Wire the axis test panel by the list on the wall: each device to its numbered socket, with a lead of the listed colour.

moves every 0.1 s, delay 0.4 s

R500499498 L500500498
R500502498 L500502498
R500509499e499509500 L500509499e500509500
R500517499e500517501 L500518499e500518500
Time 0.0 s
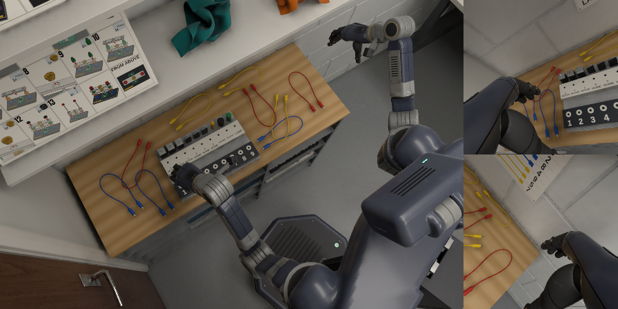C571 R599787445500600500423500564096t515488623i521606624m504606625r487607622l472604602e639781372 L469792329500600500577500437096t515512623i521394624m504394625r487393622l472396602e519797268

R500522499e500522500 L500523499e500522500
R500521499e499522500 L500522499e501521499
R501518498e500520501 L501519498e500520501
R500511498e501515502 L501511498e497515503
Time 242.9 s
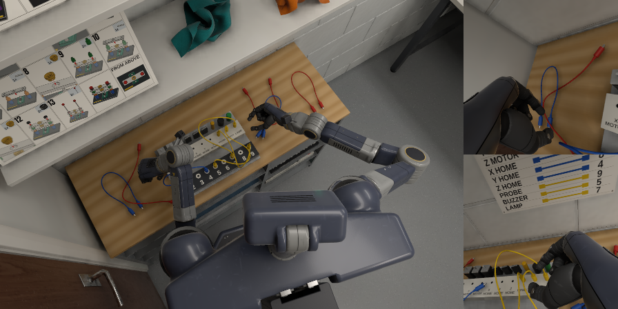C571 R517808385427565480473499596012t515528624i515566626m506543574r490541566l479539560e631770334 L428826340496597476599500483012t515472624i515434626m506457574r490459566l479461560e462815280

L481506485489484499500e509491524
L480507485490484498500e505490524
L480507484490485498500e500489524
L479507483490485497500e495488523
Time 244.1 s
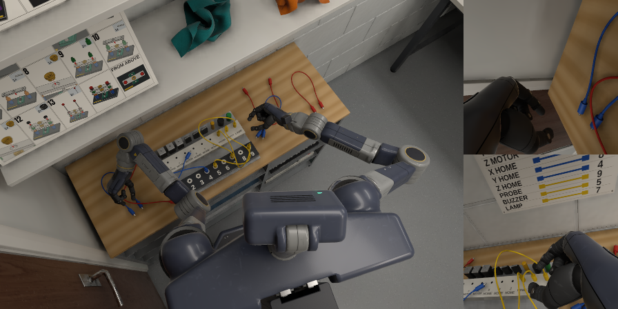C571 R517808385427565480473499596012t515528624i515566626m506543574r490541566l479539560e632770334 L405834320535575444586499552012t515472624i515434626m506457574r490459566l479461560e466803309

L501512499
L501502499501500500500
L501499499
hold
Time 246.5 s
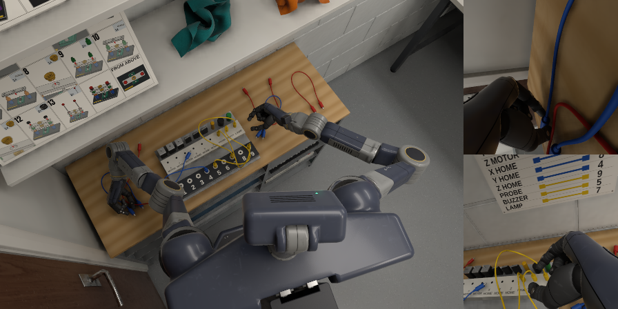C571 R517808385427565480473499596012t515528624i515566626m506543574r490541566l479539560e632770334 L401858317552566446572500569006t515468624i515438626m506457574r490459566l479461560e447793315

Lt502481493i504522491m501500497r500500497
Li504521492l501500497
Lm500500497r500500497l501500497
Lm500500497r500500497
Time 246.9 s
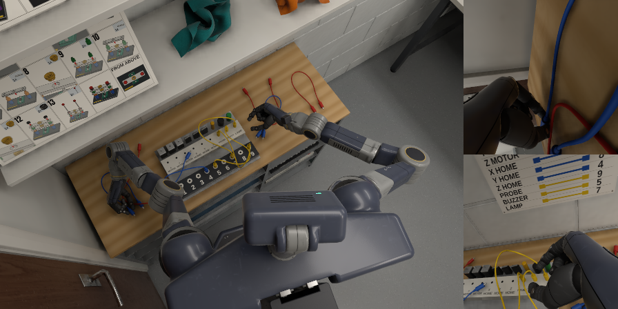C571 R517808385427565480473499596012t515528624i515566626m506543574r490541566l479539560e632770334 L401858317552566446572500569002t515466625i515440627m506457574r490459566l479461560e447793315

Lm500500497l500500498
Lm500500497r500500497l500500498
hold
L499501502m500500497r500499497l500499498
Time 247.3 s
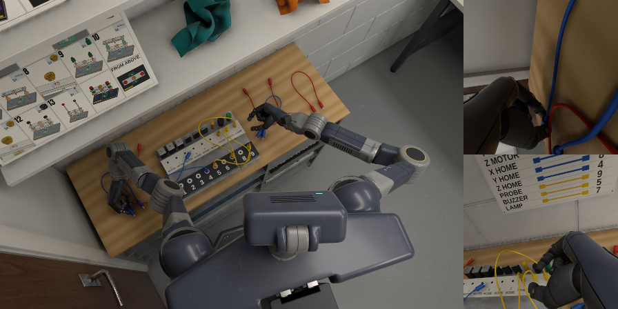C571 R518808385427565480473499596012t515528624i515566626m506543574r490541566l479539560e632769334 L402857317552566446572501570000t515464624i518442626m507457571r490459562l479461557e447793315

R498500500 L497493504502503499500
L495483506502507499500
R499499499 L495471506500512501500t505487496i497515494m500499498r500499498l500499498
L497466506499517502500t505492498i496510496
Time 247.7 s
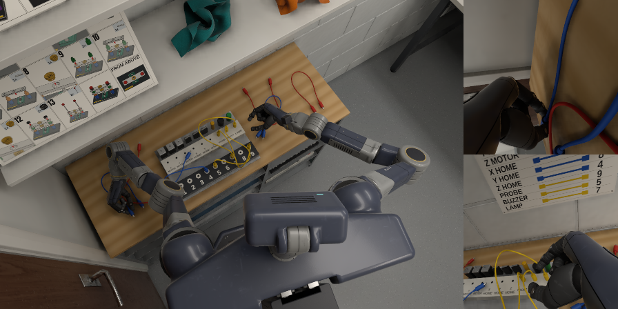C571 R518808385427565480473499596012t515528624i515566626m506543574r490541566l479539560e631770334 L402857317552565445572501570000t513464624i520442626m506457567r490460559l479461554e447793315

L499467506498519502500t506491498i498511496r500499499
L499470505498519502500t505491498i501511497m500499499r499499500l500499500
L498473505498519502500t502490497e520511491
L497475505499519502500t500489497
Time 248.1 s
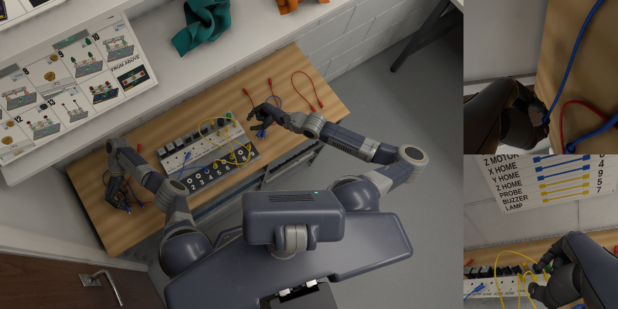C571 R517809386427565480473499596012t515528624i515566626m506543574r490541566l479539560e631770334 L399850320546566441579500562000t511464624i520443626m506456564r490459557l479459552e452795315

L498475504499518503500t499489497m500500501
L499476503499518503500
L499476502499519503500
L499477502499519503500
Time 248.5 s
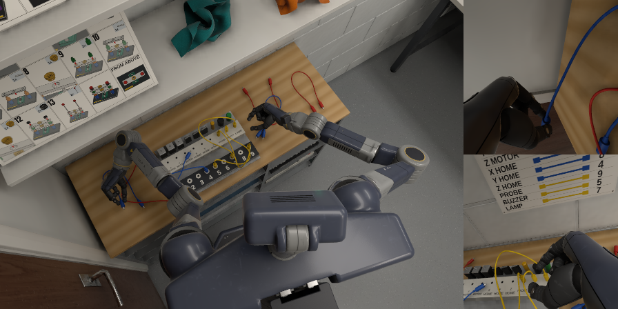C571 R517808385427565480473499596012t515528624i515566626m506543574r490541566l479539560e631770334 L398837322525566429593504537002t515466625i516442626m506455563r490458556l478458551e462801311

L499478503499519503500
L500478503500519502500t500490497
L500478502500519502500
R494498495 L501478501500518503500
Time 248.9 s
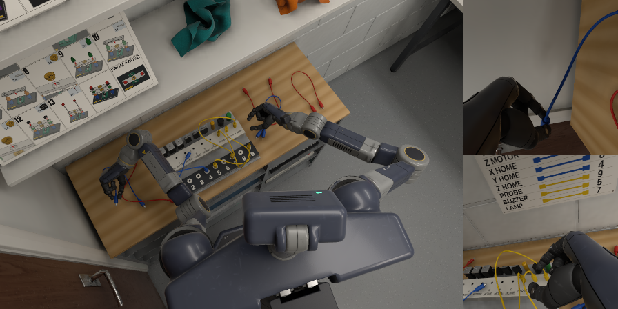C571 R517808385427565480473499596012t515528624i515566626m506543574r490541566l479539560e631770334 L396826324502566425599508509002t513465625i516442627m506455564r490457556l478458551e468807304

R480493484500499499500 L501478501500518503500
R467488474500498499500 L500478501500519503500
R460485471500497498500e473524515 L500478500501519503500
R457486470500496498500e468518522 L500478500501518502500
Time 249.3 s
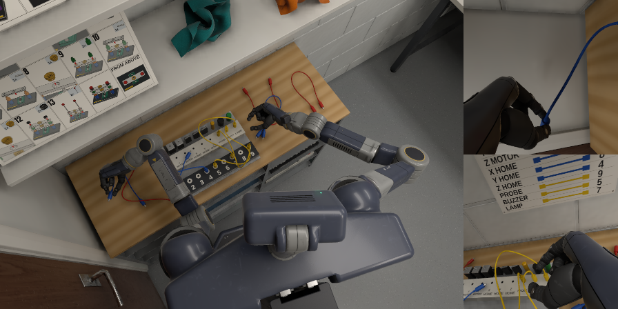C571 R517808385427565480473499596012t515528624i515566626m506543574r490541566l479539560e631770334 L395817326477565427597512480002t513465625i516442627m506455564r490457556l478458551e471811295

R456487470500495498500 L500478501501518502500
R455488471500494498500 L501477501501519503500
R454490472500494498500e455505530 L501476500502519503500
R453492473499494498500e451501529 L500476499502519502500t500490497
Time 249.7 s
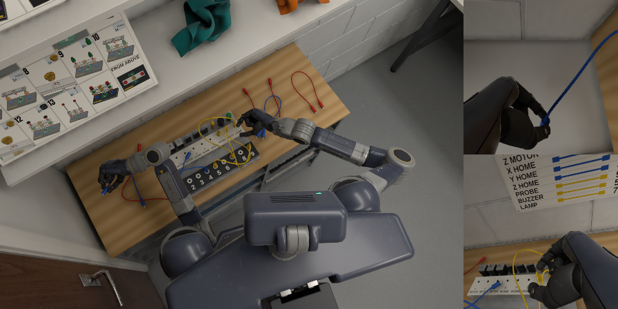C571 R505804376429566478470500595012t515528624i515566626m506543574r490541566l479539560e623779337 L395807327455564437587517454002t512465624i516442627m506455564r490457556l478458551e473814286

R452493475500494497500e448497527 L500475499502519502500i502512496
R450495476500494497500e446494524 L500475499502518502500t501488496i502514495
R449498479500494498500e445491520 L500474499502518502500t501486495i502516494m500500499
R449502482500494498500e446489515 L500472499502519502500t502484495i502517494
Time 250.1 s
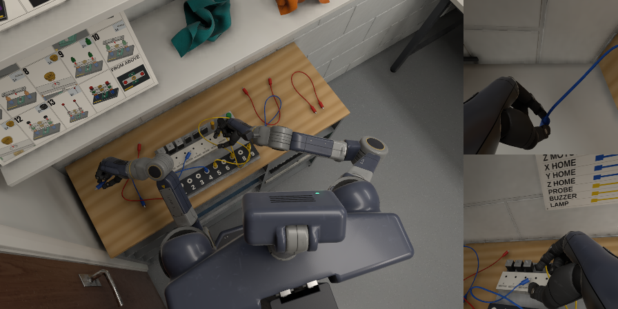C571 R485799364433568471462502593012t515528624i515566626m506543574r490541566l479539560e606784349 L394797328437563454570521432002t512465624i516442627m506455564r490457556l478458551e473815279

R448506486500493498500e447488510 L500469498502519501500t503482494i503518493
R448510489500493498500e449488505 L501468497502518501500t504481493i503520492
R449513491501494498500e451490500 L501469497502515501500
R452519491501494498500e454492495 L501472498502511501500t505483495i504518493r500499499
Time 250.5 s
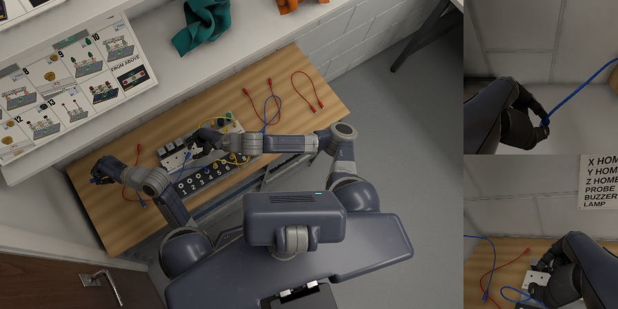C571 R464798354439571465454504589012t515528624i515566626m506543574r490541566l479539560e583782359 L394786329425562475548524416001t510465624i516443626m506455564r490457556l478458551e472816277

R458527492501494498500e459496491 L501478499501506501500t505485496i503516494
R468536495501494498500e468501489 L501485499t504490497i502511496l500500499
R483545498500495498500e482509488 L502492499t504491498i500509497
R496552500500495498500e492514489 Ll501500500
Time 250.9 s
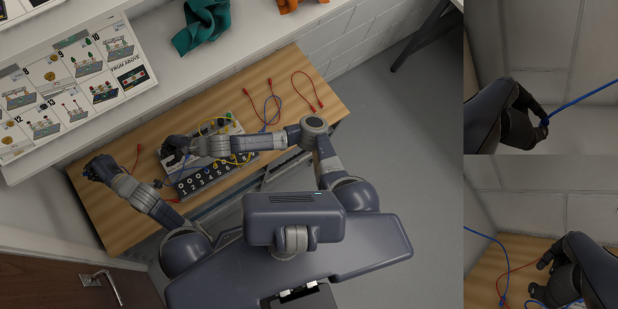C571 R441802349446573459446506584012t515528624i515566626m506543574r490541566l479539560e560776362 L393773330420561497524527407001t509465624i516443626m507455563r490457556l478458551e468814286

R501555501501496499500e496515489 Lm500500501r500500501
R502551502501497499500e495513488
R502544500501497499500e494511488
R502533500e494509491
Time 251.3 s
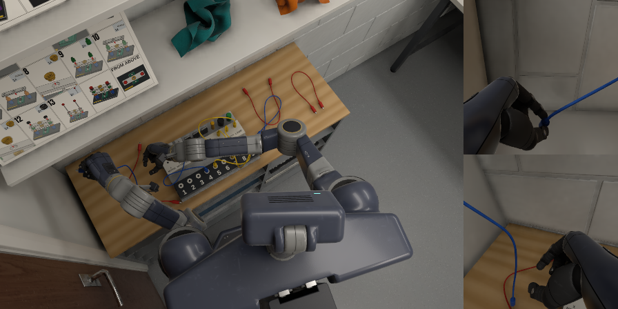C571 R426817346453576455438509578012t515528624i515566626m506543574r490541566l479539560e546777358 L393766330420560502519528406002t509466624i516443626m507455563r490457556l478458551e464811295

R502517500
hold
hold
hold
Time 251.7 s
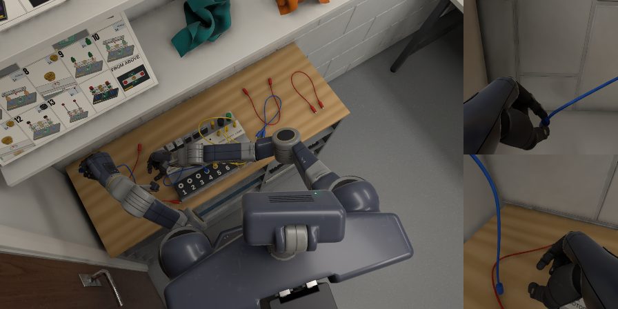C571 R426839346457577452434509574012t515528624i515566626m506543574r490541566l479539560e543782353 L393766330420560502519528406002t510466624i516443626m507455564r490457556l478458551e464810294

hold
hold
R502499499 L502499500
hold
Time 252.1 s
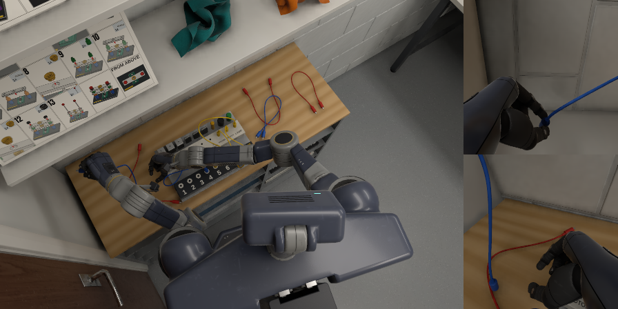C571 R427844346457577453434509574012t515528624i515566626m506543574r490541566l479539560e542783351 L393766330420560502519528406002t510466624i516443626m507455564r490457556l478458551e464811295

hold
R502499499 L502499499
hold
hold
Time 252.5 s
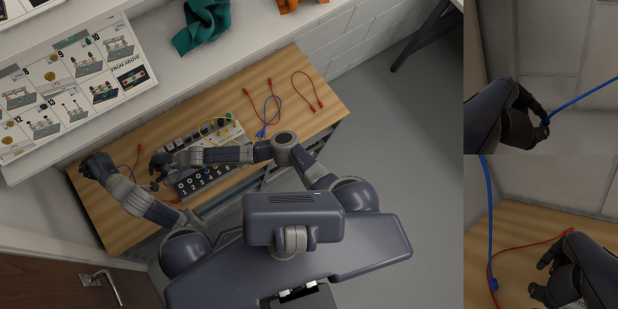C571 R427844346457577453434509574012t515528624i515566626m506543574r490541566l479539560e543784352 L393766330420560502519528406002t510466624i516443626m507455564r490457556l478458551e464811295

hold
R496510487495501504500
R491520474490501507500
R487522469488501508500
R484516472489501508500
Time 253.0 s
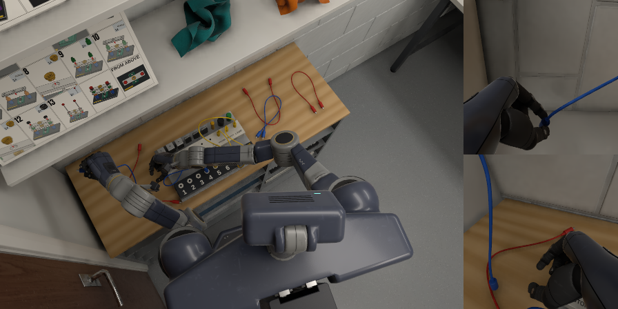C571 R427844346458577453434509574012t515528624i515566626m506543574r490541566l479539560e543784352 L394766330420560502519528406002t510466624i516443626m507455564r490457556l478458551e464811295

R485510478493501506500e486513475
R486505484496501503500e487509479
R489502487e487503485
R492501490e489500490
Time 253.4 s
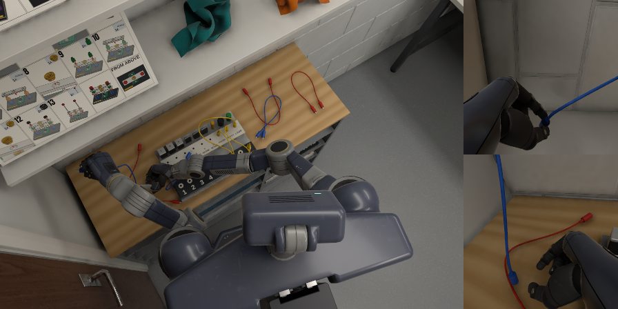C571 R422851336450565443434514574012t515528624i515566626m506543574r490541566l479539560e540788346 L394766330420560502519528406002t510466624i516443626m507455564r490457556l478458551e464811295

R496500494
hold
hold
hold
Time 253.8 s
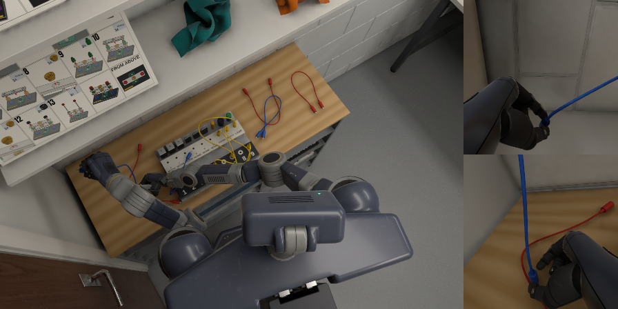C571 R415853329447560440434515573012t515528624i515566626m506543574r490541566l479539560e534792337 L394766330420560502519528406002t510466624i516443626m507455564r490457556l478458551e464811295

hold
R501498499t500505500i501494500
hold
Ri501493500
Rt500504500i500493500
Rt500504500i500494500
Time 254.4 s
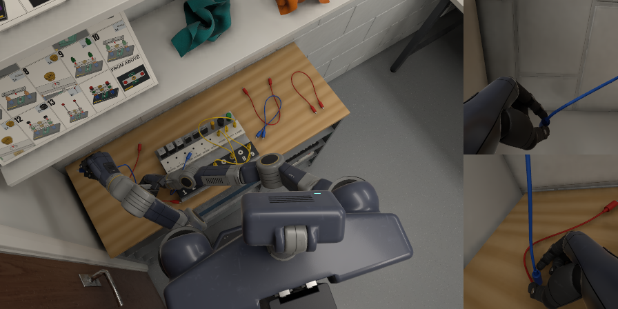C571 R415854328447560440434515573012t515528624i515566626m506543574r490541566l479539560e532792336 L394766330420560502519528406002t510466624i516443626m507455564r490457556l478458551e464811295

Rt501503499i501495498r500500499
Rt501509497i502490496m500500498r500500497l500501498
Rt502516494i503484493m500500497l500500497
Rt502518494m500500497r500500497l501500497
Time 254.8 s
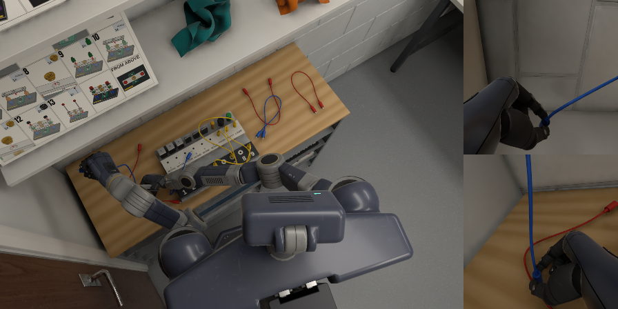C571 R414854328447560440434515573004t515532624i516559626m506543574r490541566l479539560e532792336 L394766330420560502519528406002t510466624i516443626m507455564r490457556l478458551e464811295

Rt502518494i503483493m500500497r500500497l501500497
Rm500500497r500500497
Rm500500497r500500497l500500498
Rm500500497r500500497l500500498
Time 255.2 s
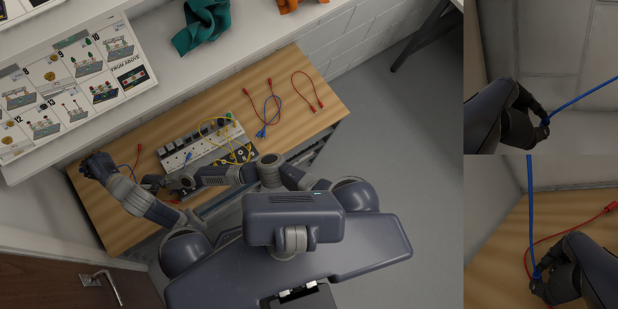C571 R414854328447560440434515573002t515533624i516557626m506543572r490541564l479539558e532792336 L394766330420560502519528406002t510466624i516443626m507455564r490457556l478458551e464811295

hold
Rm500500497r500501497l500501498
hold
Rm500500497l500501498
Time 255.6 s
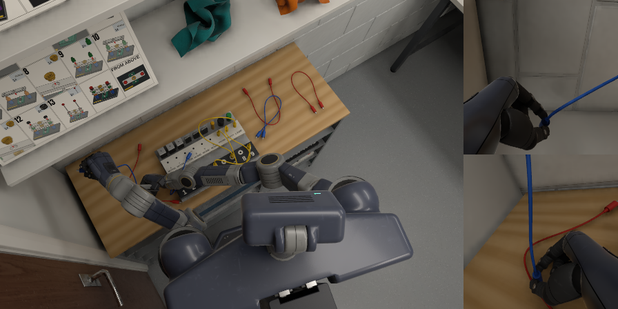C571 R415854328447560440434515573001t515534624i517556626m506544569r490540561l479539555e532792336 L394766330420560502519528406002t510466624i516443626m507455564r490457556l478458551e464811295

Rt502510497i501490496m500500499l500500499
Rt500502500i500498500m500500501r500500501l500500501
Rt500499500i500501500
Rt500497500i500502500
Rt500496499i500503499
Rt500495500i499507500m500500502r500499501l500499501
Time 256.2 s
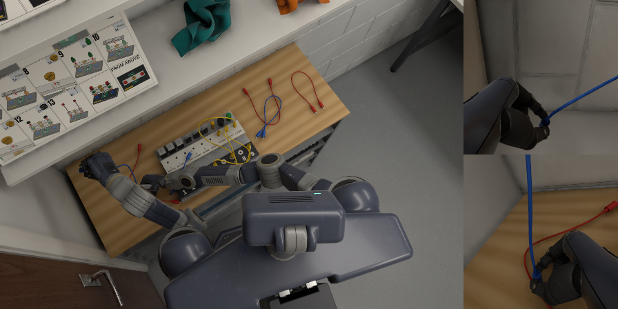C571 R414854328447560440434515573001t515534624i517557626m506544564r491541557l479540552e532792336 L394766330420560502519528406002t510466624i516443626m507455564r490457556l478458551e464811295

Rm500500505r500500502l500500502
Rt500499500i498504500r500500502l500500503
Rm500500505r500500502l500500503 Lt503489497
Rt501501500m500499503r499500502l500500503
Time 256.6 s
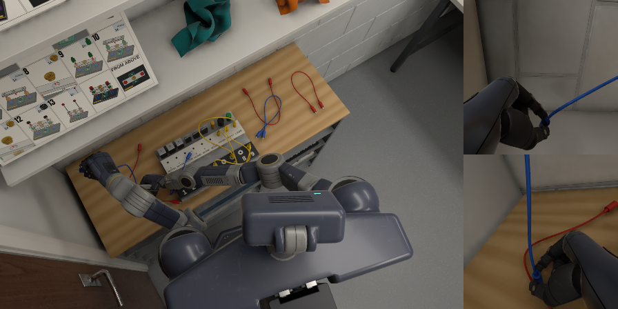C571 R414854328447560440434515573006t514531624i517559626m506544566r491541558l478540553e532792336 L394766330420560502519528406002t510466624i516443626m507455564r490457556l478458551e464811295

R503496501m500500502
R508488507m500500502r500500502
R514480514501500501500r500500502l501500501
R520472520502500500500r500500502
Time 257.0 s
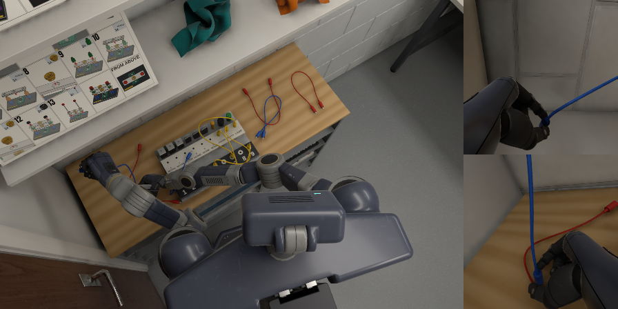C571 R414854328447560440434515573011t514528624i515565626m507543571r491541561l478540556e532792336 L394766330420560502519528406002t510466624i516443626m507455564r490457556l478458551e464811295

R524467523502499499500r500500502
R527464525503498499500r500500502l500499501e531490527
R531465524504498499500e534491524
R538472521504498499500e540495520
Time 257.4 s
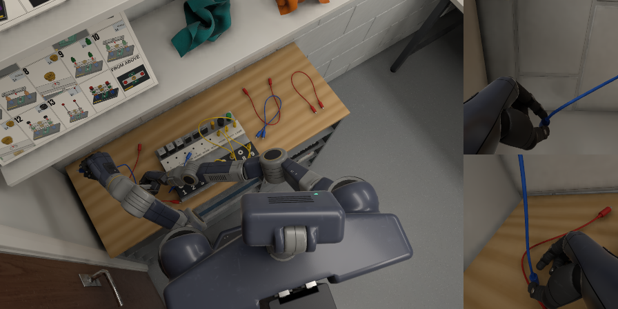C571 R417849332447560441434514574011t515528624i515565625m507543574r490541563l478540558e536790341 L393766330420560502519528406002t510466624i516443626m507455564r490457556l478458551e464811295

R544478519504498500500e545497515
R548482517504497500500e547498511
R550485516504497499500e547497507
R550487515504497499500e547496504
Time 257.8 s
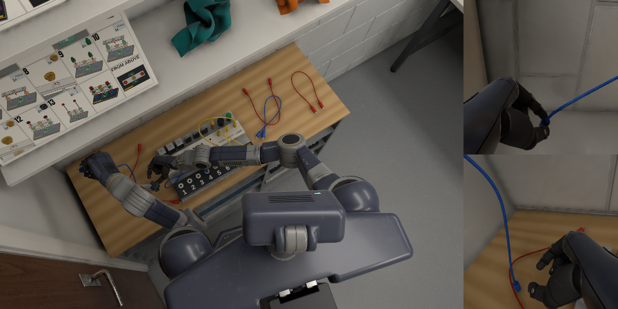C571 R428835343448564443433512573011t515528624i515565625m507543574r490541565l478539559e550787352 L394766330420560502519528406002t510466624i516443626m507455564r490457556l478458551e464811295

R550488514504497499500e546494502
R550490514504497499500e546492499
R550492515504497499500e545491495
R551495515504497499500e545492491
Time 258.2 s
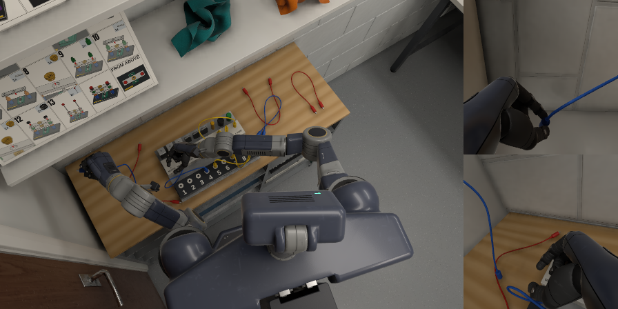C571 R448827351450568446431507572011t515528624i515565625m507543574r490541566l478539559e571786357 L394766330420560502519528406002t510466624i516443626m507455564r490457556l478458551e464811295

R546504512504498500500e538496488
R532521508504498500500
R517534505503498500500
R507538502
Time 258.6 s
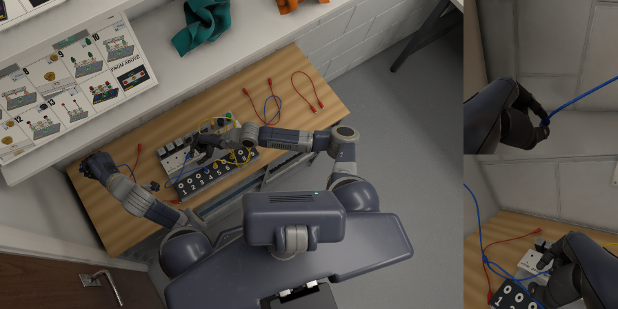C571 R470823359453572449429503571011t515528624i515565625m507543574r490541566l478539559e591784356 L394766330420560502519528406002t510466624i516443626m507455564r490457556l478458551e464810294

R502531499501499499500
R500516499
Rr500499501
hold
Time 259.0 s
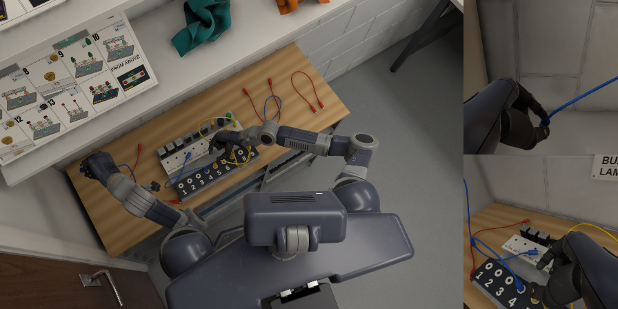C571 R484831363454575452428500569011t515528624i515565625m507543574r490541566l478539559e603785350 L394766330420560502519528406002t510466624i516443626m507455564r490457556l478458551e464811295

Rt499499500
hold
hold
R500500498
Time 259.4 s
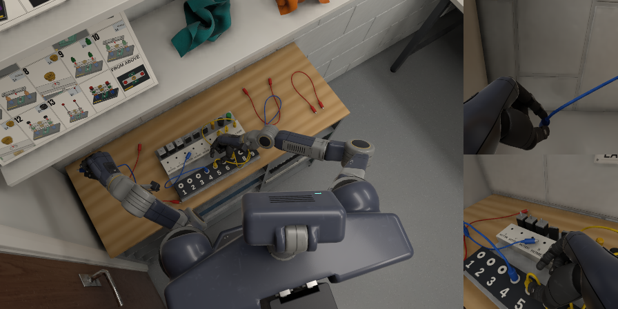C571 R485840363455575452427500568011t515528624i515565625m507543574r490541566l478539559e601789347 L394766330420560502519528406002t510466624i516443626m507455564r490457556l478458551e464811295

R497500495
R493501492r500500499e495499503
R491501490t500501500e494500503
R492501491e494501502
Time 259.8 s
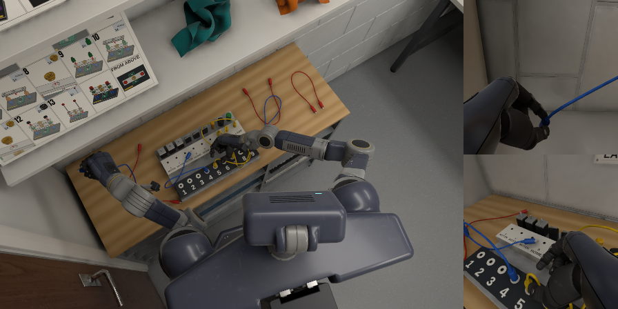C571 R485840363455576452427500568012t515528624i515565625m507543574r490540567l478539559e601789347 L394766330420560502519528406002t510466624i516443626m507455564r490457556l478458551e464811295

R492500491500500501500e494502501
R491500491
R491501490
R492501490l501500501
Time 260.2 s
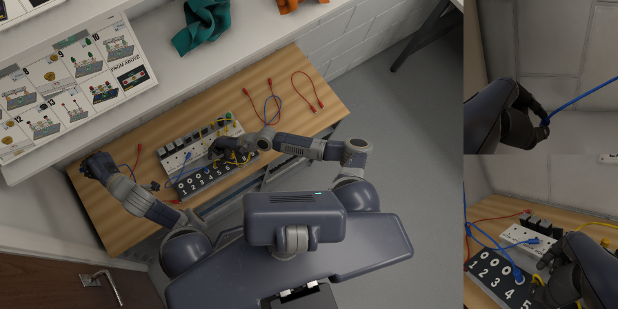C571 R482840361455576452427500568012t515528624i515565625m507543574r490540566l478539559e600789348 L394766330420560502519528406002t510466624i516443626m507455564r490457556l478458551e464811295

R492501490
R492501492
R495501495
R499500497
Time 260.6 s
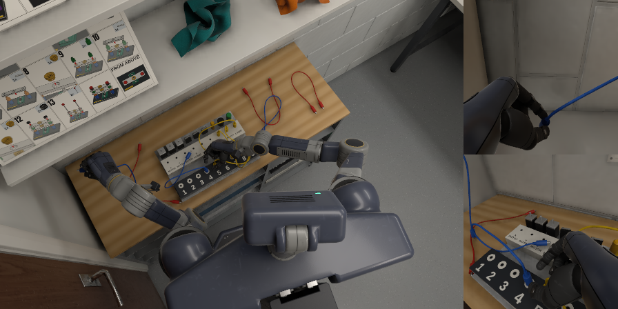C571 R478841357455575452427499568011t515528624i515565625m507543574r490540566l478539559e597790348 L394766330420560502519528406002t510466624i516443626m507455564r490457556l478458551e464811294

hold
hold
Rt500504500i500496500
R501499499500500499500i500495500
